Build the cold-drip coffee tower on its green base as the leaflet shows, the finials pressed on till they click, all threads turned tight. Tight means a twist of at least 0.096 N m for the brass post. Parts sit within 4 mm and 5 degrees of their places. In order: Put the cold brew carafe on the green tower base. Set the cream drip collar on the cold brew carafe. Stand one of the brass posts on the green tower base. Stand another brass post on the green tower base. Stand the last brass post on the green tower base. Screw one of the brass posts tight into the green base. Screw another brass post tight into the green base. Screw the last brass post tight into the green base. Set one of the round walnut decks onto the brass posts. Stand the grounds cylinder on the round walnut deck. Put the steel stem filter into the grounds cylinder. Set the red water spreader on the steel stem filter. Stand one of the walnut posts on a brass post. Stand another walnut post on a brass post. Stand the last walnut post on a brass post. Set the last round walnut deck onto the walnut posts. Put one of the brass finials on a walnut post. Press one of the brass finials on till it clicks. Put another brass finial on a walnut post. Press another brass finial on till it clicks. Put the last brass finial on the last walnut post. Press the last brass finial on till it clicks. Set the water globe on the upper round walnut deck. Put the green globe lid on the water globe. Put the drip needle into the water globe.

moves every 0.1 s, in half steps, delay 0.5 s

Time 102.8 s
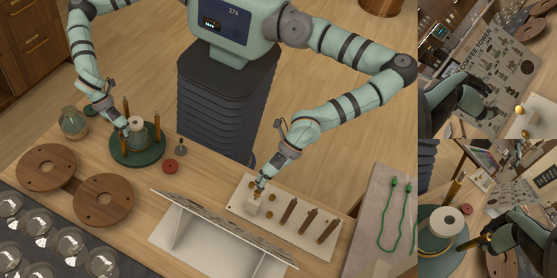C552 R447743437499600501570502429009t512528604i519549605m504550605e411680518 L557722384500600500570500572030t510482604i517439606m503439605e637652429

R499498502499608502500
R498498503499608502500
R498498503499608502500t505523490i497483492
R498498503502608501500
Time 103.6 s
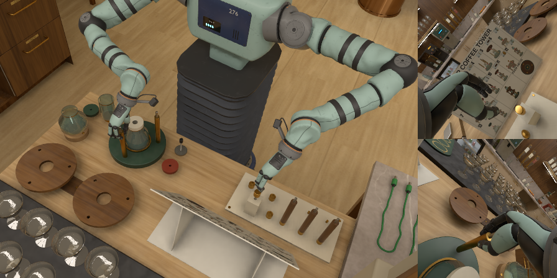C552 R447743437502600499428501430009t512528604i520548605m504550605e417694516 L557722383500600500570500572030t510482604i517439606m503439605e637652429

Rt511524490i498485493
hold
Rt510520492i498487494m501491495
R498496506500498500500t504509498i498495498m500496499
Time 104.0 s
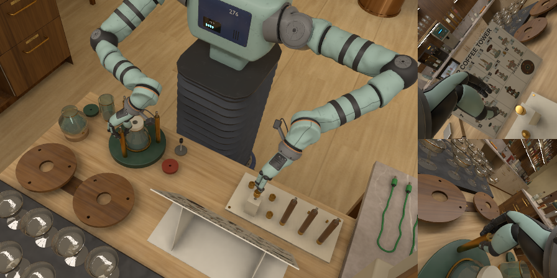C552 R447743436501600499401501484009t508528603i519547605m504551605e428700504 L557723383500600500570500572030t510482604i517439606m503439605e637652429

R498496506500492500500t499500500i499500500m500501500
R498496506500462500500t499499500i499501500m500501500
R498498506500426500500t499498500i499501500m500502500
R498498506500408500500i499502500m500503500e448468555
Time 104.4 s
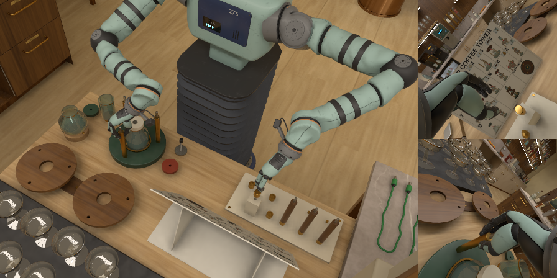C552 R447743436500600499401500485008t510528604i520547605m503550605e428700503 L557722383500600500570500572030t510482604i517439606m503439605e637652429

R500496504500404500500t499496499i499504499m500505500
R500496504500404500500t501496500i499506499
R500498504500404500500t502497500i499506499
R501498503498404499500t503499501i499505500
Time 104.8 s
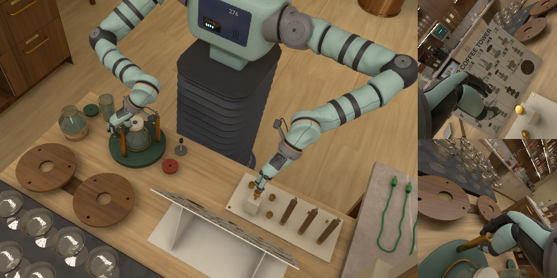C552 R447743436501600500406500465012t510526604i520550605m503552605e427701506 L557723383500600500570500572030t510482604i517439606m503439605e637652429

R501496503498404499500i499501501
R500498504498402499500
R498496503498406499500t501500500
R494494501497438498500
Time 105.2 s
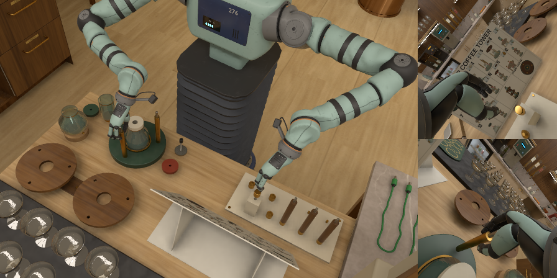C552 R447743437500600501453501412021t509522604i519555605m503557605e416693518 L557722384500600500570500572030t510482604i517439606m503439605e637652429

R496494500
hold
R501496503
Rt500501500i500497500m500498500
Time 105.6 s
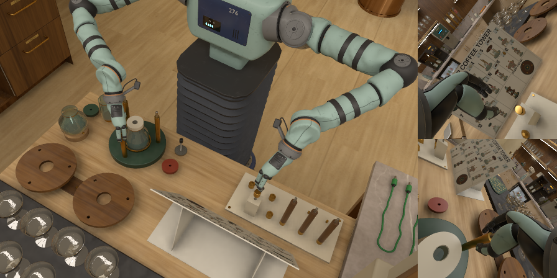C552 R447743438499600501525501403023t512522604i518558606m503557605e410683524 L557722384500600500570500572030t510482604i517439606m503439605e637652429

Rt500504500i500494500m500495500
Ri500494500m500495500
R499498502500498500500t500504500i500494500m500495500
Rt500504500i500498499m500495500
R501498503i500499499m500495500
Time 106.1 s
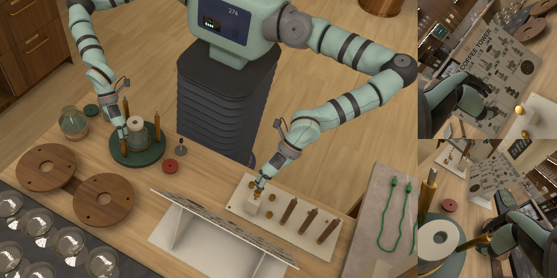C552 R447742437500600499543499410023t512522604i518557606m503557605e409679524 L557722384500600500570500572030t510482604i517439606m503439605e637652429

Ri500494498m500499499
Rt502514495i499487496m500496497
R501498503500504500500t503522491i499482494m501493496
R500498504502534501500i499484494
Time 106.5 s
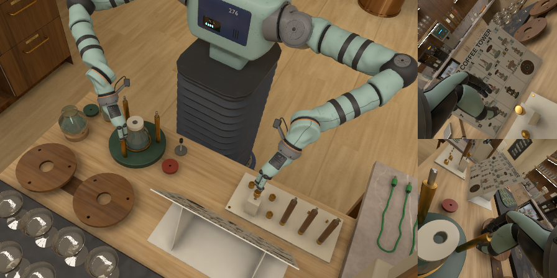C552 R447742437500600499543499410014t513525604i518552606m503552605e409679523 L557722384500600500570500572030t510482604i517439606m503439605e637652429

R501498503502572501500i499484494m501492497
R501498503500592500500t503523490i498482492m500490496
R499498502498598499500t506526488i497481492m500488495
R499498502497598501500t508528486i495482491m500487494
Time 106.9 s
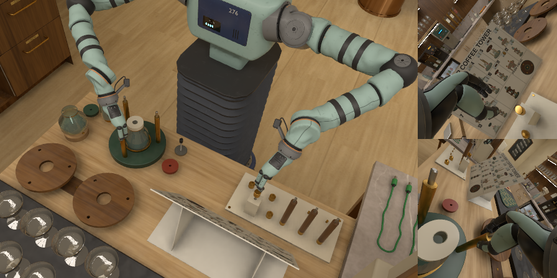C552 R447743437500600500543500410011t513527604i518550605m503551605e409679523 L557722384500600500570500572030t510482604i517439606m503439605e637652429

R500496500499598502500t510527487m501487494
R496496500502598501500t514526487m501486493e540538440
R493496503502598501500
R492496505501598503500t518526487i496487493m501484492
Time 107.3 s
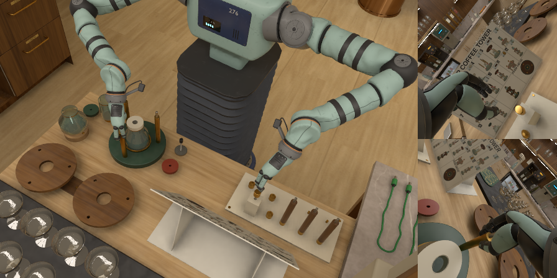C552 R447743437501600501490501401006t509529603i523546605m503551605e411684524 L557722384500600500570500572030t510482604i517439606m503439605e637652429

R492494505501594503500e553522439
R492494505501564503500t522524488e535504456
hold
R491492506500506500500t524522488i497490494m505484492
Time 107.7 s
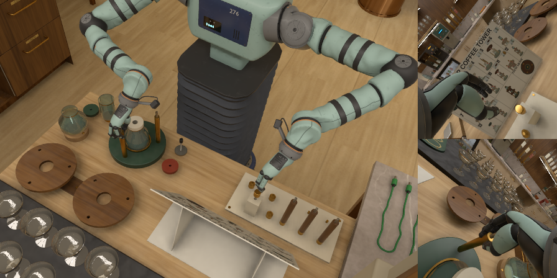C552 R448743436501600500425501434003t502532602i520543604m502552606e418694515 L558723383500600500570500572030t510482604i517439606m503439605e637652429

hold
Rt514520491m504487495
hold
Rt501517493i500492496m498488495
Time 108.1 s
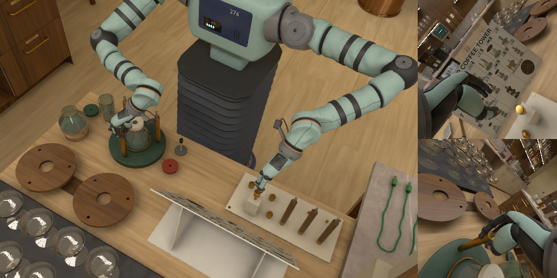C552 R448743436500600500401500484000t500535600i520539602m499551605e428699503 L558723383500600500570500572030t510482604i517439606m503439605e637652429

R495492516500496500500t499506498i501498499m500497499
R496492517500486500500t498499500i501502501m501502500
R496494514500454500500t497499500i500503501m501503500
R494496513500422500500t497498499i500503500m501502499
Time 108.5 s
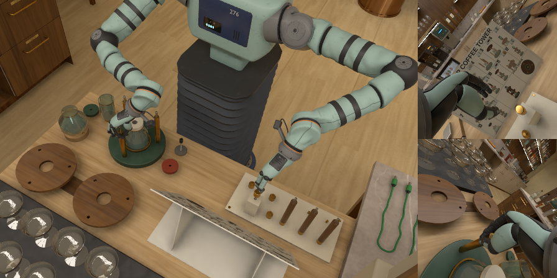C552 R447743435500600500401500485001t512533602i516539602m505555607e429699502 L557723383500600501570500572030t510482604i517439606m503439605e637652429

R494496513500408500500t498498499i500503500m501502500e445468557
R492496512500404500500t499494500i500509501m501505500e445456557
R492496509499404502500t500489501i500516501m499505499e452456557
R493496507499404502500t502489501i499518501m499502499e459454552
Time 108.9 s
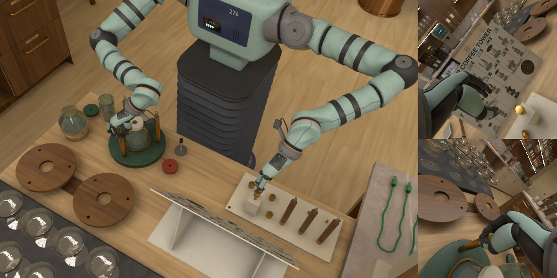C552 R447743436500600499403500476005t512531603i518540603m504557607e428699503 L558723383500600500570500572030t510482604i517439606m503439605e637652429

R497498505500402500500t502494501i499516501m498499499e467452541
R501496503498402499500i499506501
R501496503499404497500i500499501
R499494502499404497500m500499500
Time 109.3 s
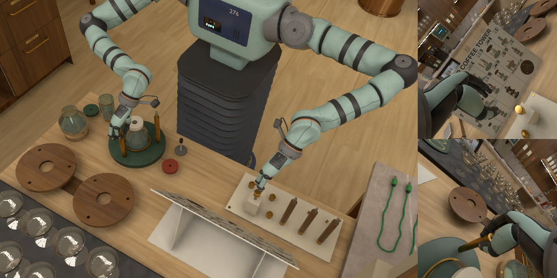C552 R448743437501600500441501420014t510527603i518547603m506560607e418694515 L557722384500600500570500572030t510482604i517439606m503439605e637652429

R497494501497406498500i501497500
R497492501497412498500i500498500
R500492500497444498500i500499500
R502494501497480498500
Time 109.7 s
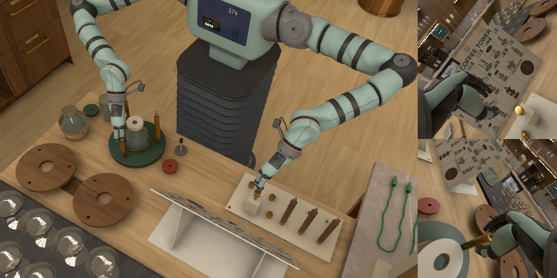C552 R447743438499600501510501400031t512519604i517564605m504561606e411684524 L557722384500600500570500572030t510482604i517439606m503439605e637652429

R501496503498496499500
hold
hold
hold
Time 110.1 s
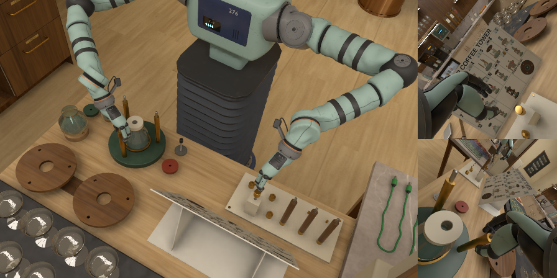C552 R447743437500600501569501427029t512519604i518560605m504560606e410678520 L557722384500600500570500572030t510482604i517439606m503439605e637652429

hold
R499498502
R499498502
R499498502
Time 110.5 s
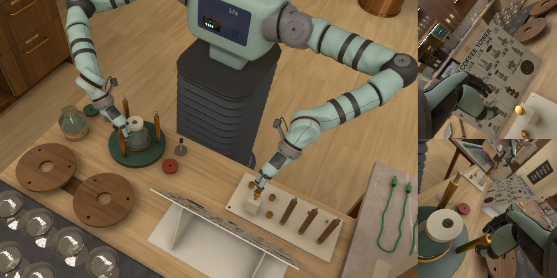C552 R447742437500600500572499430028t512519604i518560605m504560606e410678520 L557722384500600500570500572030t510482604i517439606m503439605e637652429

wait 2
R501468503t501498501i500502500m500502500
R501438503
R504428505
R512430510
R531448522
R552468533
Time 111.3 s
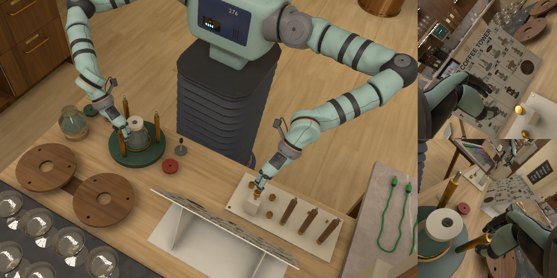C552 R447742437500600500572500430029t512519604i518560605m504560606e410679520 L557722384500600500570500572030t510482604i517439606m503439605e637652429

R571482545
R581488552503500499500
R581500552
R572510546
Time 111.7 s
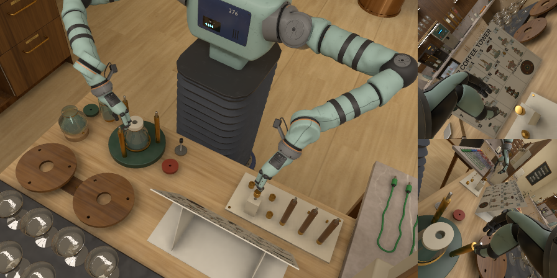C552 R449727438500600499572499430032t513517605i518562605m504562606e408670521 L557722384500600500570500572030t510482604i517439606m503439605e637652429

R551524535
R529532521500492500500
R512522510502454501500
R502506504502416501500
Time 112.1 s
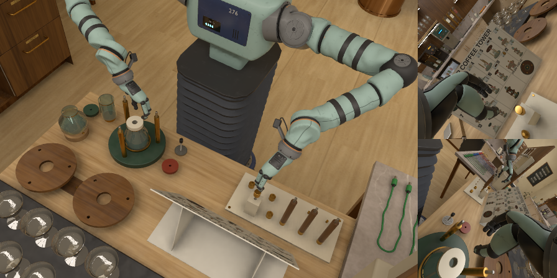C552 R465724448500600500571500430032t513517605i518562605m504562606e407666523 L557722384500600500570500572030t510482604i517439606m503439605e637652429

R500496500499400497500
R502494501499394497500
R502494501501394498500
R502494501500394500500
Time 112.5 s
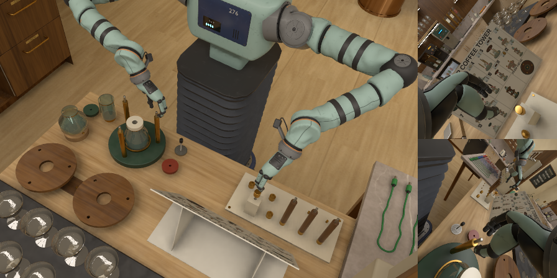C552 R475730454499600501577501436032t513517605i518562605m504562606e408670521 L557722384500600500570500572030t510482604i517439606m503439605e637652429

R501496503500394500500
R499496502500396500500
R499496502500396500500
R499496502502394501500
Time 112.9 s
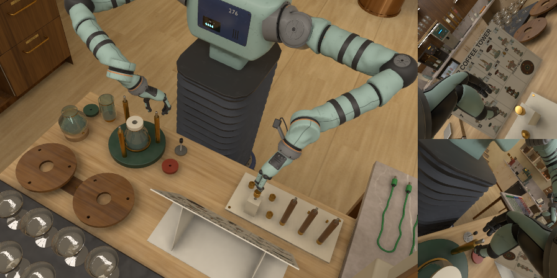C552 R475730454499600500600501507032t513517605i518562605m504562606e412672511 L557722384500600500570500572030t510482604i517439606m503439605e637652429

R499496502501394503500
R501496503499396502500
R501496503500396500500
R499496502500394500500e539464465
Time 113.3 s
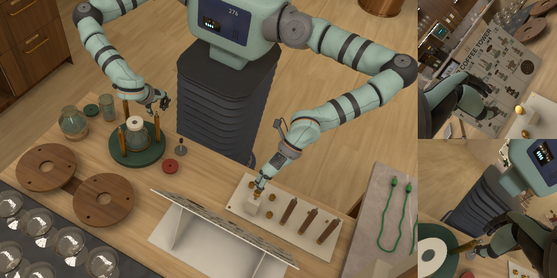C552 R475730454500600500565500576032t513517605i518562605m504562606e421673496 L557722384500600500570500572030t510482604i517439606m503439605e637652429

R499496502500394500500e533452471
R499496502499396502500e521462482
R498498503500396500500e510484492
R500498504500404500500e500492500
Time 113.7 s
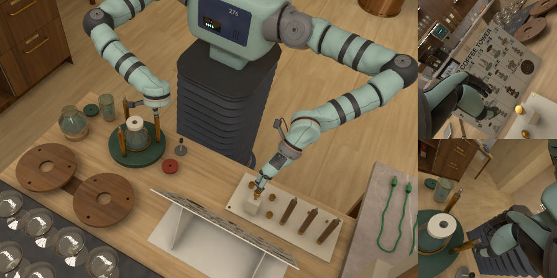C552 R475730454500600500490500599032t513517605i518562605m504562606e432669484 L557722383500600500570500572030t510482604i517439606m503439605e637652429

R501496503499442502500
R499496502500482500500
hold
hold
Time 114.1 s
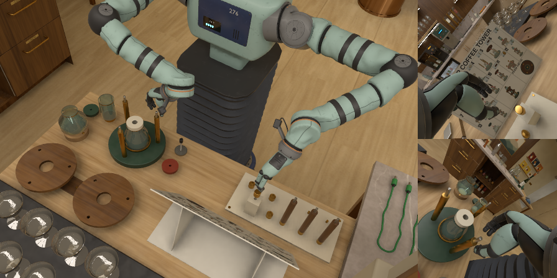C552 R475730454500600500421500561032t513517605i518562605m504562606e438662478 L557722384500600500570500572030t510482604i517439606m503439605e637652429

R497514501
R497530498
R497536501
R499538502497500501500
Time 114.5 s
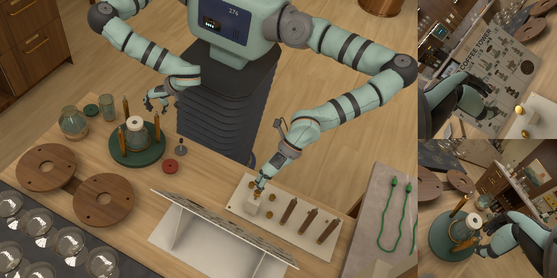C552 R475730454500600501404500528032t513517605i518562605m504562606e438661478 L557722384500600500570500572030t510482604i517439606m503439605e637652429

R499536502
R499528502
R501514503
hold
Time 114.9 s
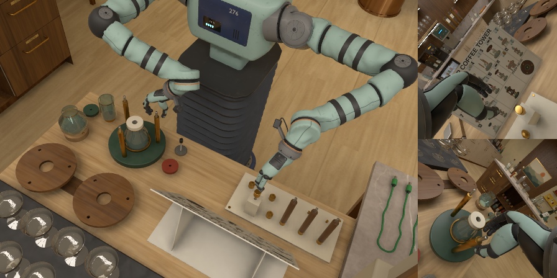C552 R474735453500600501404500529032t513517605i518562605m504562606e438664479 L557722384500600500570500572030t510482604i517439606m503439605e637652429

hold
hold
Rt500507500i500495500m500494500
hold
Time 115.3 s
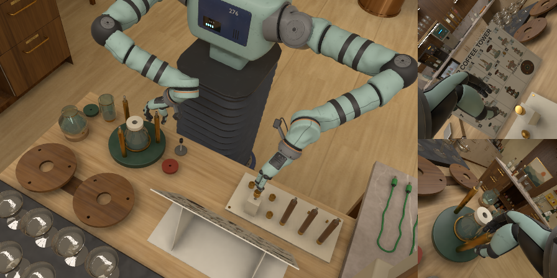C552 R474742453500600500404500529032t513517605i518562605m504562606e438671479 L557722384500600500570500572030t510482604i517439606m503439605e637652429

Rt500507500i500495500m500494500
Rt500506500i500495500m500494500
Rt500506500i500495500m500494500
Rt500506500i500495500m500494500
Rt500501499i500494500m500494499
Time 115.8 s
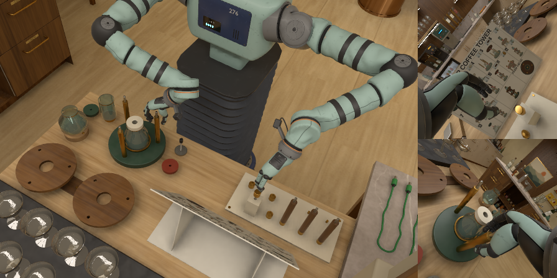C552 R474742453500600500404500529027t513519605i518560605m504560606e438672479 L557722384500600500570500572030t510482604i517439606m503439605e637652429

Ri500496500m500499499
Rt500510497i500496498m500497498
Rt501517495i500493497m500496498
Rt502521493i499491496m500494498
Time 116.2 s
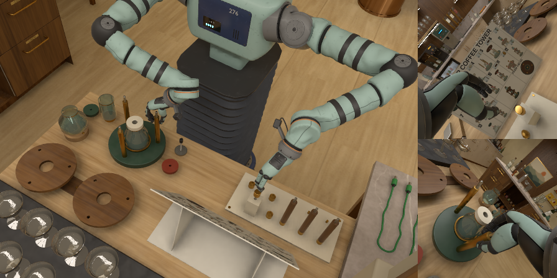C552 R474742453500600500404500529014t513526605i518554606m504552606e438672479 L557722384500600500570500572030t510482604i517439606m503439605e637652429

hold
R498498503500524500500t501513496i499493498m500495498
R497498505501564498500
R497498505501590498500t501514496
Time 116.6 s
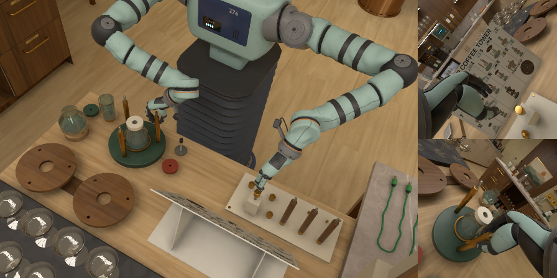C552 R474742453500600500404500529012t513526605i518551605m504551605e438672479 L557722384500600500570500572030t510482604i517439606m503439605e637652429

R498498503500598500500t500516495i500491497
R498496503500600500500t501518494m501495498
R498496506500600500500i499490496
R498498506498600499500
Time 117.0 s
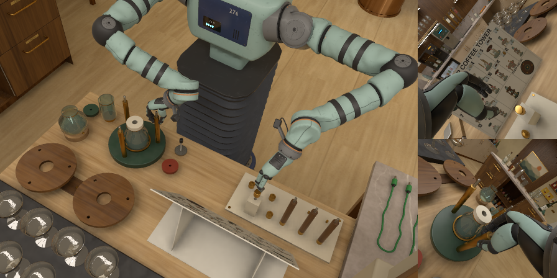C552 R474743453500600500410500543011t513528605i517552605m503550605e439671479 L557722384500600500570500572030t510482604i517439606m503439605e637652429

R498496506498600499500m500494497
R498496506501598498500
R501496506501598498500
R501496506498600499500
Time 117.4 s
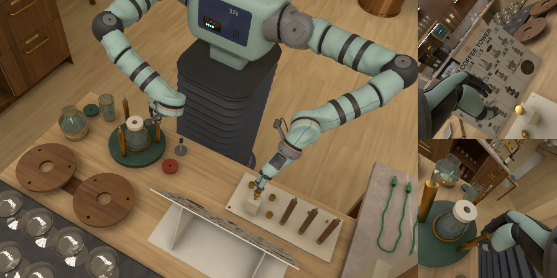C552 R474742453500600500463500593010t512528605i518551605m503550605e440667478 L557722383500600500570500572030t510482604i517439606m503439605e637652429

R501496506498600499500
R501496506499600497500
R502496504499600497500e452496564
R502496504501598498500
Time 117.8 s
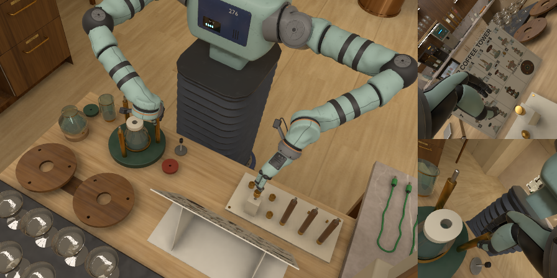C552 R474743454500600500538500592010t512528605i517551605m503550605e432668484 L557722383500600500570500572030t510482604i517439606m503439605e637652429

R501496503498598499500
R501496503498590499500e473468542
R501496503498572499500
R502496501498560499500e498446499
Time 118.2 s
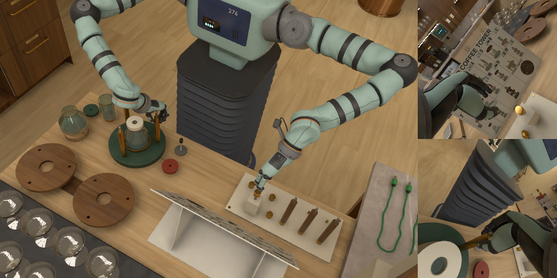C552 R474743454499600500592501539010t512528605i517551605m503550605e420670497 L557722384500600500570500572030t510482604i517439606m503439605e637652429

R501496503500556500500e504454493
R504496505501556498500e490514522
R505496503499558497500e478574553
R501496503498562499500
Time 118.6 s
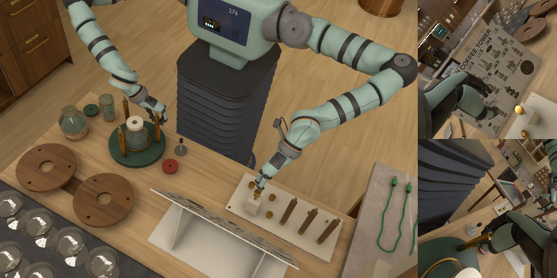C552 R474743454499600500595501469010t512528605i517551605m503550605e412664508 L557722384500600500570500572030t510482604i517439606m503439605e637652429

R501498503499574502500t504519493i500491497m501494498
R502498501499590502500
R500496500497598501500
R500496500497602501500
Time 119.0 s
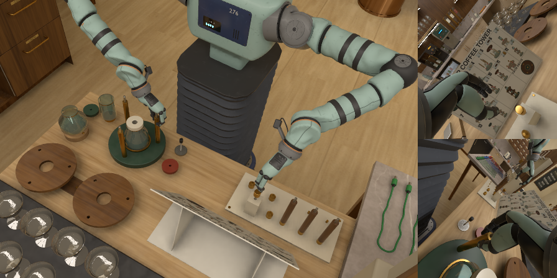C552 R475743454500600501573501432010t511528605i517551605m503550605e411659510 L557723383500600500570500572030t510482604i517439606m503439605e637652429

R500498500499602502500
R500498500499600502500
R500496500499568502500
R500496500501528503500
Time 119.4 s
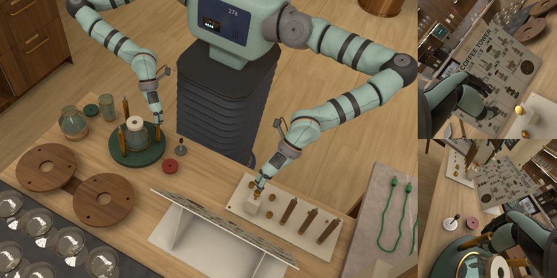C552 R475743454500600501521501402010t512529605i518552605m503551606e410677518 L557722384500600500570500572030t510482604i517439606m503439605e637652429

R499496502501506503500
hold
Rt503516495i499491497
R499496502501498503500t501507498i500496499m500497499
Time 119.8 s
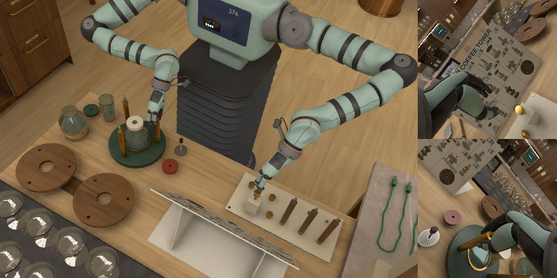C552 R475743454501600500449500414010t512529605i518552605m503551606e420695512 L557722384500600500570500572030t510482604i517439606m503439605e637652429

R499496502500492500500t500499500i500501500m500501500
R498496503500460500500
R500498504500420500500t500499500i500502500m500502500e451436535
R500498504500398500500t500499500i500502500m500502500
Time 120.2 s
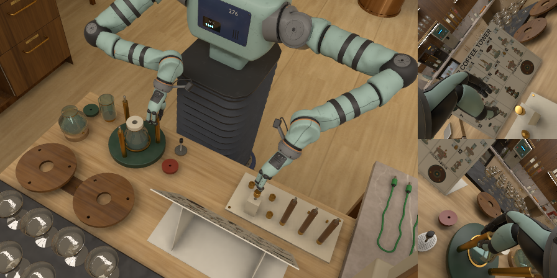C552 R475743454501600499444500417010t512528605i518551605m503551606e422698510 L557722384500600500570500572030t510482604i517439606m503439605e637652429

R500496504500392500500t499497500i500504500m500504500
R500496504501390498500t500494499i500505500m500505499
R500496504502390497500t500496499i500503500m500503499
R499496502499406497500e499388457
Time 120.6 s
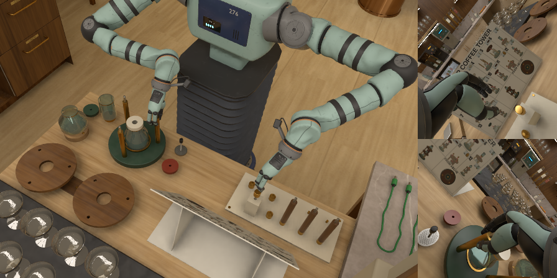C552 R475743454500600500464500407014t513526605i518553605m503552606e420695512 L557722383500600500570500572030t510482604i517439606m503439605e637652429

R498494499498428496500
R496494500501440498500e523424446
R494496498502438501500e510492478
R497498501500420500500
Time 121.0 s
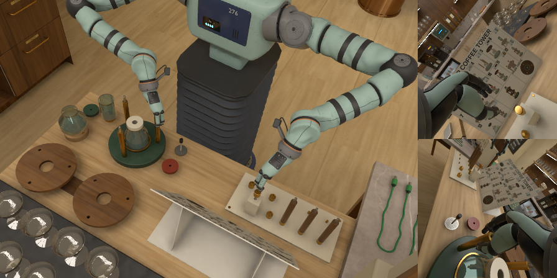C552 R475743455499600501544502410021t512522605i518557605m503556605e410678518 L557722384500600500570500572030t510482604i517439606m503439605e637652429

R500496504501400498500
R501494503501392498500
R501496503501392498500
R502498501500392500500e551512428
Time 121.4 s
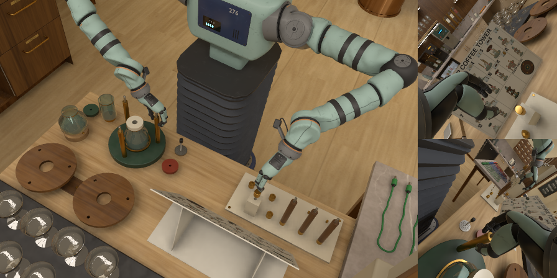C552 R474743454499600500585501448023t512521604i518557605m503557605e412657509 L557722383500600500570500572030t510482604i517439606m503439605e637652429

R502498501499392502500
R499498502501392503500
R499498502501390503500
R497498501500390504500e559490445
